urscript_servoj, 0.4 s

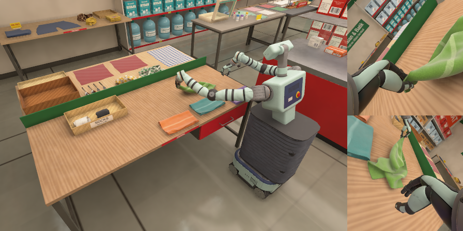R joints 84 29 -37 90 88 -103 49, 603 19 873, -2 -2 -100, 69 72 -3, 25, tips 13 21 104, 18 58 105, 3 60 105. L joints 73 54 -3 45 84 -85 -4, 730 470 842, 7 -2 -100, -97 24 -8, 0, tips 15 -31 105, 18 -43 106, 4 -34 103. Torso joints 110. Base. Camera -516 1408 1814, 62 -45 -64, -58 -81 0
servoj([1.4705, 0.4980, -0.6388, 1.5784, 1.5440, -1.8050, 0.8594]) # right
rq_move(176) # right
set_thumb([0.013, 0.021, 0.104]) # right
set_index([0.018, 0.058, 0.105]) # right
set_middle([0.003, 0.060, 0.105]) # right
servoj([1.2695, 0.9449, -0.0542, 0.7777, 1.4598, -1.4776, -0.0708]) # left
rq_move(255) # left
set_thumb([0.015, -0.031, 0.105]) # left
set_index([0.018, -0.043, 0.106]) # left
set_middle([0.004, -0.034, 0.103]) # left
set_torso([0.110])
set_base([0.000, 0.000, 0.0000])

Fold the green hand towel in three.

servoj([1.5087, 0.3732, -0.6251, 1.3184, 1.4583, -1.6512, 0.5843]) # right
rq_move(188) # right
set_thumb([0.013, 0.020, 0.104]) # right
set_index([0.018, 0.058, 0.106]) # right
set_middle([0.003, 0.058, 0.105]) # right
servoj([1.2651, 0.9322, -0.0691, 0.7505, 1.4275, -1.4520, -0.0520]) # left
set_thumb([0.017, -0.066, 0.086]) # left
set_index([0.015, -0.019, 0.093]) # left
set_middle([0.005, -0.027, 0.099]) # left
